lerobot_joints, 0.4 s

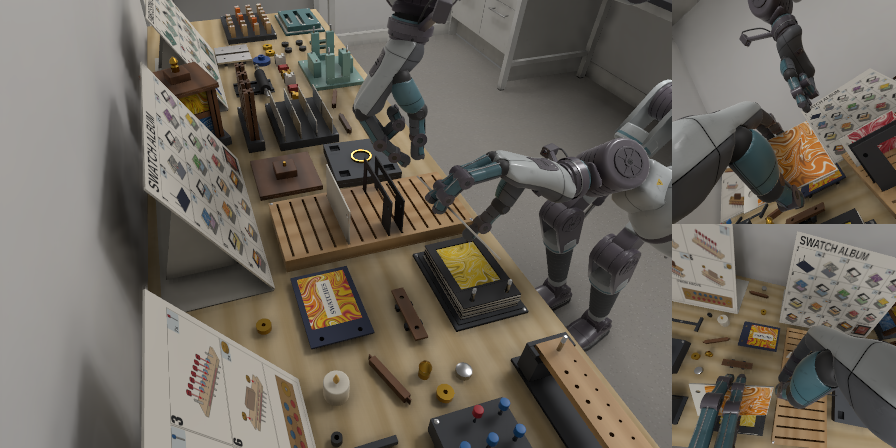R joints 115 15 -72 71 72 -93 84, 863 81 231, -32 37 -87, 81 -37 -46, 0, tips 22 47 153, 25 69 154, 9 56 79. L joints 54 38 -29 117 -6 -42 49, 828 177 160, 76 -13 -63, -62 10 -77, 98, tips 22 1 153, 29 -118 154, 6 -116 154. Torso joints 410. Base. Camera 1244 590 650, -33 -66 -67, -89 45 -1
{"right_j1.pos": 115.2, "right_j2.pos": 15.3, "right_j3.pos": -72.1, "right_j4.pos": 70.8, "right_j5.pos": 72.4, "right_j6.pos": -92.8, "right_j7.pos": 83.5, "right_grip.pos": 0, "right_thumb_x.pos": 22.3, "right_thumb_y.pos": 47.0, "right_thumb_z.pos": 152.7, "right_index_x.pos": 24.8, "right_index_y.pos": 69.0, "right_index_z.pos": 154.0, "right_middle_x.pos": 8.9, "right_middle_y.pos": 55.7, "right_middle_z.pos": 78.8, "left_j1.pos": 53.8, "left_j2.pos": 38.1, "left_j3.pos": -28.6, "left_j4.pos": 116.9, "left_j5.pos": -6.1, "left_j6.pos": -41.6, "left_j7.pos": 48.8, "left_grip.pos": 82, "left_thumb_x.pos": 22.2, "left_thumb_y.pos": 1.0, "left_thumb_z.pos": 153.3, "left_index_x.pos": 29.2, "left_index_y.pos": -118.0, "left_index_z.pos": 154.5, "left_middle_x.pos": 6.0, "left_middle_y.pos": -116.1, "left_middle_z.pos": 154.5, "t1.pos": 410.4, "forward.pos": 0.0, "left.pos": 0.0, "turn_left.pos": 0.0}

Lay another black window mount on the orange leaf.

{"right_j1.pos": 111.9, "right_j2.pos": 28.9, "right_j3.pos": -75.6, "right_j4.pos": 91.8, "right_j5.pos": 60.7, "right_j6.pos": -85.6, "right_j7.pos": 89.3, "right_grip.pos": 0, "right_thumb_x.pos": 21.2, "right_thumb_y.pos": 45.0, "right_thumb_z.pos": 152.7, "right_index_x.pos": 24.4, "right_index_y.pos": 70.4, "right_index_z.pos": 155.0, "right_middle_x.pos": 8.9, "right_middle_y.pos": 54.3, "right_middle_z.pos": 91.8, "left_j1.pos": 62.2, "left_j2.pos": 43.3, "left_j3.pos": -33.9, "left_j4.pos": 117.3, "left_j5.pos": 14.4, "left_j6.pos": -55.8, "left_j7.pos": 43.8, "left_grip.pos": 69, "left_thumb_x.pos": 22.2, "left_thumb_y.pos": -9.4, "left_thumb_z.pos": 154.3, "left_index_x.pos": 29.3, "left_index_y.pos": -109.5, "left_index_z.pos": 155.5, "left_middle_x.pos": 6.0, "left_middle_y.pos": -114.1, "left_middle_z.pos": 154.5, "t1.pos": 410.1, "forward.pos": 0.0, "left.pos": 0.0, "turn_left.pos": 0.0}
